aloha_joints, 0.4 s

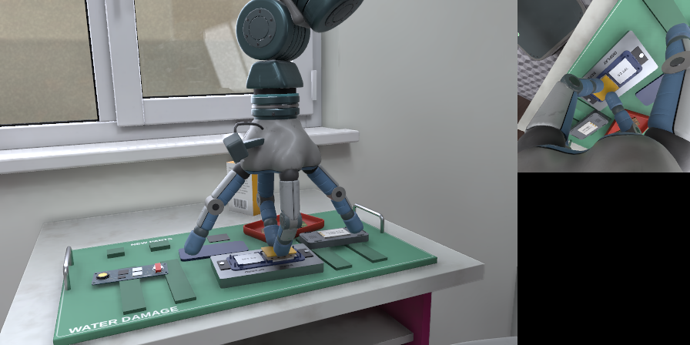R joints 26 -80 12 115 -1 53 44, 405 205 49, -1 1 -100, 98 19 -1, 11, tips 0 -13 157, 111 0 148, 0 17 157, -112 0 147. Torso joints 404. Camera -116 274 246, 98 -9 -20, -10 -99 -3
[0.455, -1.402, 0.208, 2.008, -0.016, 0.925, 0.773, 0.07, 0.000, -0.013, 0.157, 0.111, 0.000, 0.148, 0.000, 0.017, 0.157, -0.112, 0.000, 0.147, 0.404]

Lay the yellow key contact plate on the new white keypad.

[0.457, -1.402, 0.215, 2.014, -0.016, 0.910, 0.771, 0.00, 0.000, -0.010, 0.156, 0.111, 0.000, 0.148, 0.000, 0.012, 0.155, -0.112, 0.000, 0.147, 0.404]
